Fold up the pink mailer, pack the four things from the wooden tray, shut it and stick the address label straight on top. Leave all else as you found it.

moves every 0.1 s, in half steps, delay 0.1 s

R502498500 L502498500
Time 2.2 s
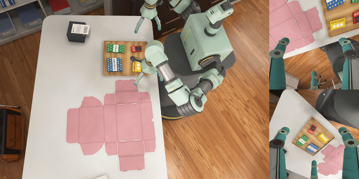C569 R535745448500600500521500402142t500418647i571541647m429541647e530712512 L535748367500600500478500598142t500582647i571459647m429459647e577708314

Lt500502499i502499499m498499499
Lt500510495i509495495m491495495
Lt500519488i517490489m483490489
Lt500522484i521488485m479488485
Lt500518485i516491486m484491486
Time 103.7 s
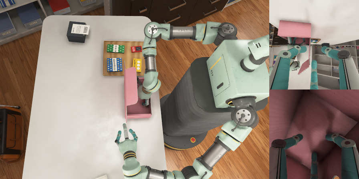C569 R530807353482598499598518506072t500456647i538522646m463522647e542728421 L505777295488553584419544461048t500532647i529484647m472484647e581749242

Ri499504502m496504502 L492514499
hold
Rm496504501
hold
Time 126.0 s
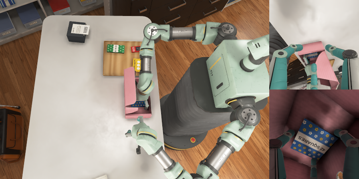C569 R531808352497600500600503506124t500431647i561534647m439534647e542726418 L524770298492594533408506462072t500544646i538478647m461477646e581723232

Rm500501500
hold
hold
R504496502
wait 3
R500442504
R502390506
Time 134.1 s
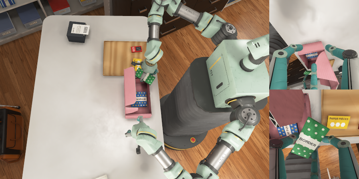C569 R538781377497600500559502581063t500447646i528517646m472517646e546702440 L524770298492594533408506462072t500544646i538478647m461477646e581723232

R473518374494610502500
R469538400494622500500
R473568428494610500500
R485608459496578500500
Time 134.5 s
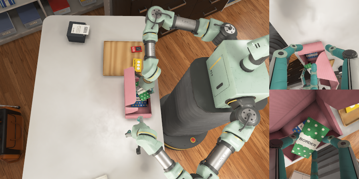C569 R533786356497600500595503532063t500447646i528517646m472517646e541712423 L524770298492594533408506462072t500544646i538478647m461477646e581723232

R495618482498544502500
R502590496
R504548498
R504520502
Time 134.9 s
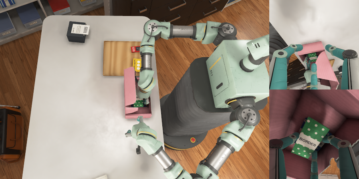C569 R532803352497600500600503505063t500447646i528517646m472517646e541724419 L524770298492594533408506462072t500544646i538478647m461477646e581723232

R504510502
R502504502
hold
hold
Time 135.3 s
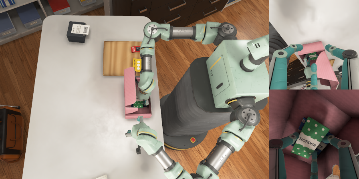C569 R532805352497600500600503506063t500447646i528517646m472517646e542725419 L524770298492594533408506462072t500544646i538478647m461477646e581723232

R502494502t500513499i498495499m502495499
R502492502t500505500i500497500m500497500
Rt500499500i501500500m499500500
Rt500498500i502500500m498500500
Rt500497500i503501500m497501500
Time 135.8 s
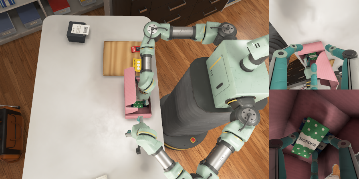C569 R532804352497600500600503506066t500444646i528518646m472518646e541725419 L524770298492594533408506462072t500544646i538478647m461477646e581723232

Rt500497500i504502500m496502500
Rt500492500i515508500m485508500
Rt500495500i516508500m484508500
Rt500500501i513506500
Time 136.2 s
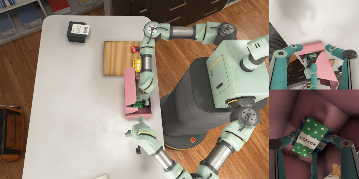C569 R532804352496600500600504506088t500438646i540524646m460525646e541725419 L524770298492594533408506462072t500544646i538478647m461477646e581723232

Rt500505500m494502500
R502468502t500497500i509504500m491504500
R500414504t500494500i510505501m490505501
R515376519t500496500m492505500
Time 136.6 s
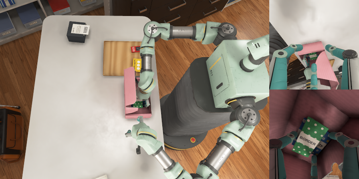C569 R532800352497600500600504506105t500437647i551530647m449530647e541722420 L524770298492594533408506462072t500544646i538478647m461477646e581723232

R545374547
R566404587
R565442625
R551470654
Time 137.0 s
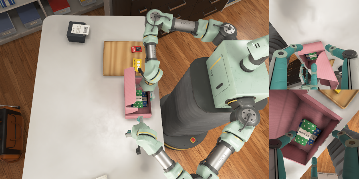C569 R539782363496600500600504506112t500436647i555532647m445532646e543710433 L524770298492594533408506462072t500544646i538478647m461477646e581723232

R536488669
R516496672500502498500
R490500668500506496500
R461510658500512496500
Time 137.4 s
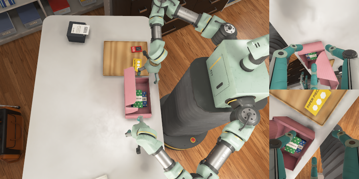C569 R543781391497600499600504504112t500436647i555532647m445532646e554708459 L524770298492594533408506462072t500544646i538478647m461477646e581723232

R430524643500516494500
R424556613502518494500
R441600574
R469610540502508498500
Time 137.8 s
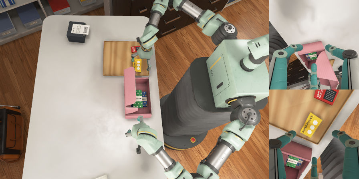C569 R531789411500600500600500496112t500436647i555532647m445532646e563712471 L524770298492594533408506462072t500544646i538478647m461477646e581723232

R489580515
hold
hold
R504498500
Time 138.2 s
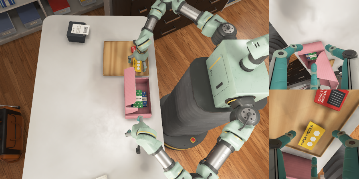C569 R530799413500600500600500494112t500436647i555532647m445532646e563718471 L524770298492594533408506462072t500544646i538478647m461477646e581723232

Re494494494
hold
hold
hold
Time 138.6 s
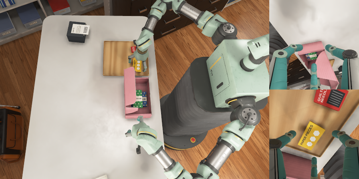C569 R530799413500600500600500494112t500436647i555532647m445532646e563717471 L524770298492594533408506462072t500544646i538478647m461477646e581722232

R502526498t500507500i498499499m504497500
R502550498500498500500t500514500i491495499m511494500
R502552498i491495500m511494500
R500532500i489494500m511494500
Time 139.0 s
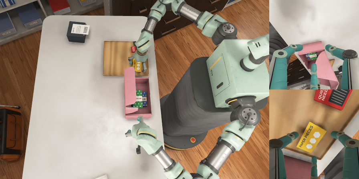C569 R530806413500600500600500495092t500448647i548528646m453527646e562720470 L524770298492594533408506462072t500544646i538478647m461477646e581723232

Ri489494500m510494500
Rt500502500i490494500m510494500
Rt500505500i495497500m504497500
Rt500499500i496498500m504497500
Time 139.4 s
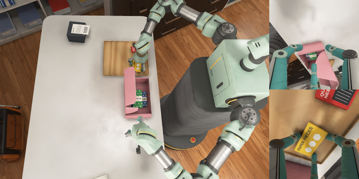C569 R530807413500600500600500495075t500451647i538522647m463522647e562721469 L524770298492594533408506462072t500544646i538478647m461477646e581722232

Rt500501500m502498500
Rt500506499i493495499m508495499
R502488500t500512498i488492497m512493497
R502472500t500513498i488492496m513492496
R502444500t500516498i490491497m510490497
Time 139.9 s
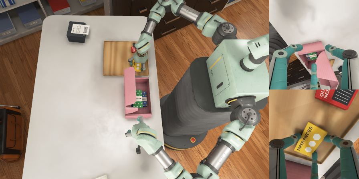C569 R530806413500600500600500495064t500451646i529520645m471520645e562720469 L524770298492594533408506462072t500544646i538478647m461477646e581722232

R502420500i494491498m506490498
R502404500t500515498i495490498m505489498
R502402500m504489498
R504428500i496489498m504488498
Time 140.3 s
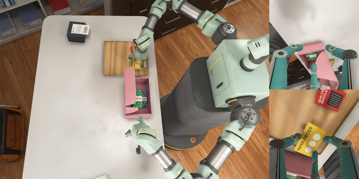C569 R530792413500600500600500495063t500451646i529520645m472520645e564713471 L524770298492594533408506462072t500544646i538478647m461477646e581722232

Ri491492497m509492497
R504484500
R502494500
hold
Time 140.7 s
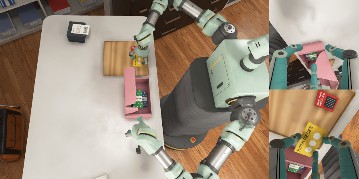C569 R530787413500600500600500495059t500452647i525519644m474521645e564710472 L524770298492594533408506462072t500544646i538478647m461477646e581722232

Rt500514498i496493498m507490497
hold
hold
R502498498
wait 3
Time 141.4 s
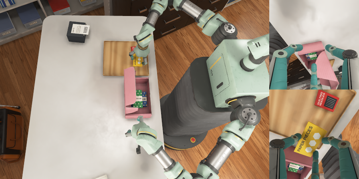C569 R530787413500600500600500495059t500452647i525519644m474521645e564710472 L524770298492594533408506462072t500544646i538478647m461477646e581722232

R537482461500496502500
R572468423500494504500i496493499m506489498
R589460382500490506500
R580464363500490506500e434490411
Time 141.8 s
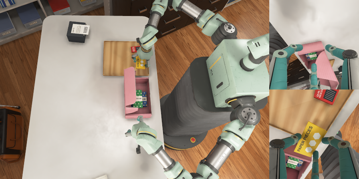C569 R538784403498600500600502498059t500452647i525518645m474521645e560709468 L524770298492594533408506462072t500544646i538478647m461477646e581722232

R547476349500490504500e420494380
R517488341500492502500e418498356
R494496335500494500500
R482504336500494500500
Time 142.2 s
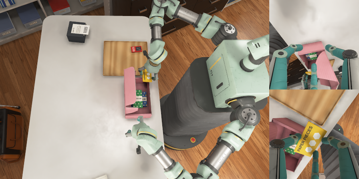C569 R542781377496600500600504503059t500452647i525518645m474521646e547708446 L524770298492594533408506462072t500544646i538478647m461477646e581723232

R461520351
R441540371498496500500
R446580412
R465612451
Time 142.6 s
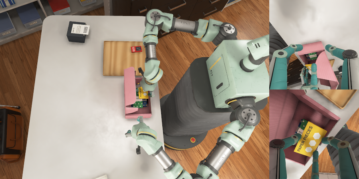C569 R535787354497600501600503505059t500452647i524518645m474521646e541713423 L524770298492594533408506462072t500544646i538478647m461477646e581723232

R487602483i497492498m506488497
R498564498
R502528504
R502514504
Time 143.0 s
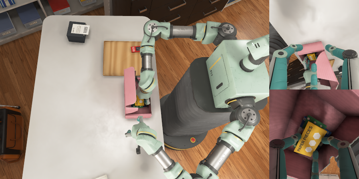C569 R533800351497600500600503505058t500452646i525518645m475519645e541722419 L524770298492594533408506462072t500544646i538478647m461477646e581723232

hold
Rm503490498
hold
hold
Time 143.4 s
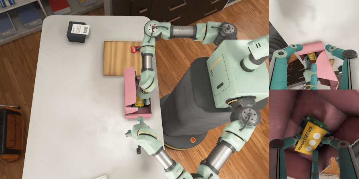C569 R533801351497600499600503506057t500452646i524518645m475519645e541723419 L524770298492594533408506462072t500544646i538478647m461477646e581723232

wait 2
R502504504t500507499i499496499m502495499
R502502504t500501500i500500501m501500500
Rt500499500i501501500m499501500
Rt500497500i503501500m497501500
Rt500496500i504502500m495502500
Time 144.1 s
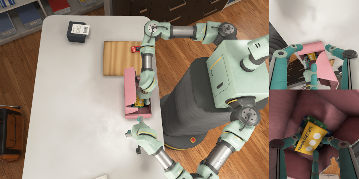C569 R533801351497600500600503505059t500450646i524519644m475520644e541723419 L524770298492594533408506462072t500544646i538478647m461477646e581723232

Rt500492500i513506501m486506501
Ri522509502m479508502
Rt500498500i521507501m480506501
Rt500503500i510503501m491502501
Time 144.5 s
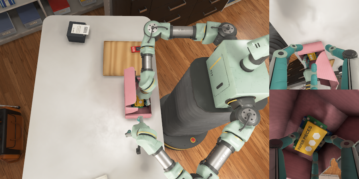C569 R533801352497600500600503505087t500443646i541526646m459527646e541723419 L524770298492594533408506462072t500544646i538478647m461477646e581723232

Rt500505500i501500500m499499500
hold
hold
R502496504i499499500
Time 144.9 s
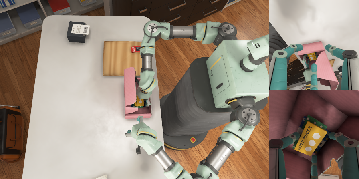C569 R533801352497600500600503505089t500447646i545527646m455527646e541723419 L524770298492594533408506462072t500544646i538478647m461477646e581723232

hold
hold
hold
R505444508t500497500i503502500m497501500
R513394517
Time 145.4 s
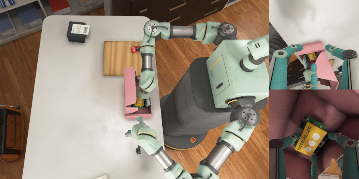C569 R533801352497600500600503505089t500447646i545526646m455527646e541722420 L524770298492594533408506462072t500544646i538478647m461477646e581723232

R543378547t500497500
R574404582500504500500
R579442622500518500500
R563468649498534500500
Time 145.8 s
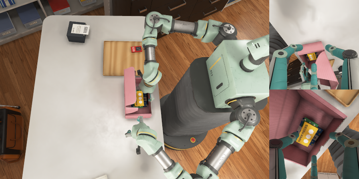C569 R540784360496600500600504504095t500444646i548528646m452527646e543711432 L524770298492594533408506462072t500544646i538478647m461477646e581723232

R538486667498548498500
R522494674498556498500
R511496675498560498500
R509496675500562498500
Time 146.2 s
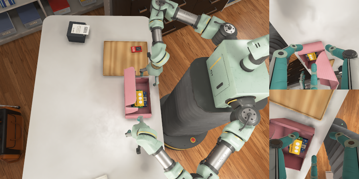C569 R546781387496600499597504478095t500444646i548528646m452527646e555711460 L524770298492594533408506462072t500544646i538478647m461477646e581723232

R507498675500564498500e622500645
R500498672500568498500e627500627
R470502662498582498500e611502598
R439508650498600498500e584506564
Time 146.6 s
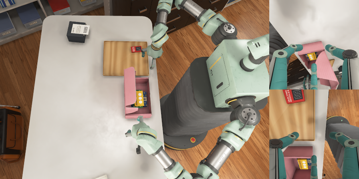C569 R546781416497600499582502443095t500444646i548528646m452527646e576711483 L524770298492594533408506462072t500544646i538478647m461477646e581723232

R408518634498616496500
R395534615500618494500
R414576582500592496500
R444610548502558498500
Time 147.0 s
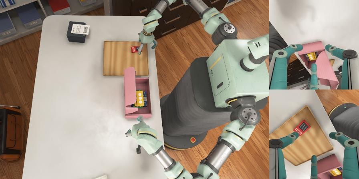C569 R532785438500600499533499405095t500444646i548528646m452527646e581714486 L524770298492594533408506462072t500544646i538478647m461477646e581723232

R476598520
R494556506502510502500
hold
hold
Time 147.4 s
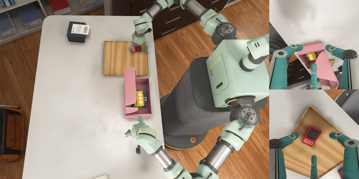C569 R526799442500600500515500401095t500444646i548528646m452527646e579721485 L524770298492594533408506462072t500544646i538478647m461477646e581723232

hold
hold
hold
hold
R502498496
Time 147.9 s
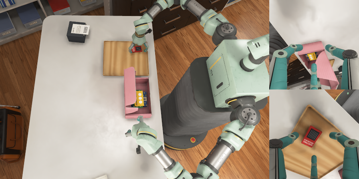C569 R526800442500600500515500401095t500444646i548528646m452527646e579721485 L524770298492594533408506462072t500544646i538478647m461477646e581723232

hold
hold
hold
hold
R500526496t500508500i493496500m507496500
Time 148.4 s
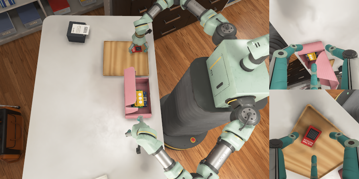C569 R526800441500600500515500401095t500444646i548528646m452527646e579721485 L524770298492594533408506462072t500544646i538478647m461477646e581723232

R498550496500498500500t500513500i489493500m511494500
R500552496i489493500m511494500
R500532498t500511500i490494500m511494500
Rt500511500i490494500m510494500
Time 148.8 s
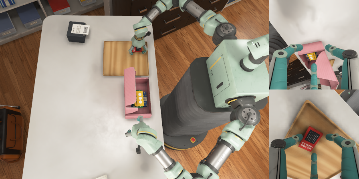C569 R526807441500600500516500401068t500458647i536521646m464521646e578724483 L524770298492594533408506462072t500544646i538478647m461477646e581723232

Rt500511500i490494500m510494500
Rt500502499i496498499m503498499
Rt500506498i493495498m507495498
Rt500511496i489492496m511492496
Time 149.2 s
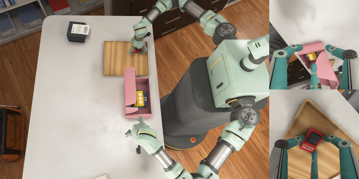C569 R526807441500600500516500401057t500461647i530519646m470519646e578725483 L524770298492594533408506462072t500544646i538478647m461477646e581723232

Ri492492497m509492497
R502488498t500515496i492491497m508491497
R502472498t500514497i495491498m504491498
R502444500i497490498m503490498
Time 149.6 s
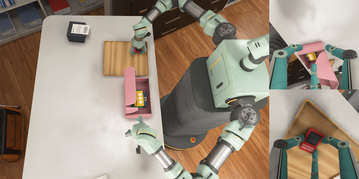C569 R526806441500600500516500401050t500462646i525518645m476518645e578724483 L524770298492594533408506462072t500544646i538478647m461477646e581723232

R502418500
R504402500i498490498m502489498
R504402500
R504428500e496464500
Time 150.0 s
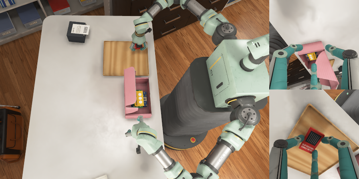C569 R526792441500600500516500401050t500461647i525517645m475517645e580718485 L524770298492594533408506462072t500544646i538478647m461477646e581723232

R502460498i492493497m508494497
hold
hold
hold
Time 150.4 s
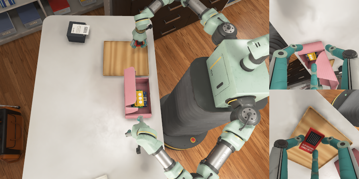C569 R526788441500600500516500401047t500462647i523518645m479517644e579715485 L524770298492594533408506462072t500544646i538478647m461477646e581723232

Ri495490498m502492499
R521490481500478500500
R552478448500440502500
R580466414502404504500
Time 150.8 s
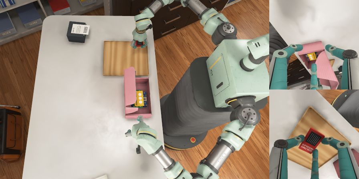C569 R529787438500600500527500404047t500462647i523518645m479516644e580714486 L524770298492594533408506462072t500544646i538478647m461477646e581723232

R594462388502384506500i495489497
R584468370502388504500
R555478354502404502500e413484432
R527488344502422500500i496488496e391484400
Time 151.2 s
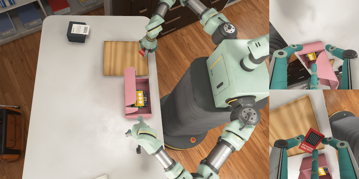C569 R542782418497600500578503438047t500462647i523518645m479516644e573712481 L524770298492594533408506462072t500544646i538478647m461477646e581723232

R508494336502434500500
R500498334502440500500
R498496331500444500500
R498496331500444500500
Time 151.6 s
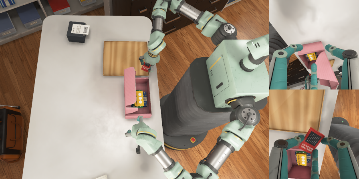C569 R542781391497600501595503470047t500461647i523517644m479516644e554710459 L524770298492594533408506462072t500544646i538478647m461477646e581723232

R498498333500446500500i497488497m501493498
R486504339500450500500
R461512349500460500500
R449540374500472500500
